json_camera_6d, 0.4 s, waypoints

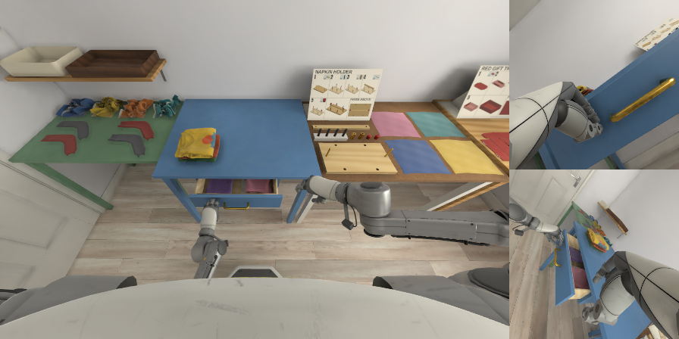R 198 100 652, -9 36 93, -81 -57 15, 34, tips 13 16 134, 17 85 135, 7 47 80, -11 43 71. L -188 177 854, 0 -24 97, -1 97 24, 0, tips 17 -41 134, 18 -57 134, 7 -47 80, -11 -43 71. Base. Head 0 54. Camera 1500, 0 -59 -81
{"right": {"position": [0.198, 0.100, 0.652], "rotation": [-0.585, 0.735, -0.344, -0.806, -0.572, 0.150], "gripper": 0.034, "thumb": [0.013, 0.016, 0.134], "index": [0.017, 0.085, 0.135], "middle": [0.007, 0.047, 0.080], "ring": [-0.011, 0.043, 0.071]}, "left": {"position": [-0.188, 0.177, 0.854], "rotation": [1.000, 0.009, -0.003, -0.008, 0.971, 0.237], "gripper": 0.000, "thumb": [0.017, -0.041, 0.134], "index": [0.018, -0.057, 0.134], "middle": [0.007, -0.047, 0.080], "ring": [-0.011, -0.043, 0.071]}, "base": [0.000, 0.000, 0.000], "head": [0.001, 0.943]}

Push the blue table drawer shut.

{"right": {"position": [0.198, 0.100, 0.652], "rotation": [-0.585, 0.735, -0.344, -0.806, -0.572, 0.150], "gripper": 0.034, "thumb": [0.013, 0.016, 0.134], "index": [0.017, 0.085, 0.135], "middle": [0.007, 0.047, 0.080], "ring": [-0.011, 0.043, 0.071]}, "left": {"position": [-0.188, 0.145, 0.876], "rotation": [1.000, 0.006, 0.000, -0.006, 0.970, 0.243], "gripper": 0.006, "thumb": [0.017, -0.041, 0.134], "index": [0.014, -0.079, 0.138], "middle": [0.007, -0.047, 0.079], "ring": [-0.011, -0.044, 0.072]}, "base": [0.000, 0.000, 0.000], "head": [0.000, 0.943]}
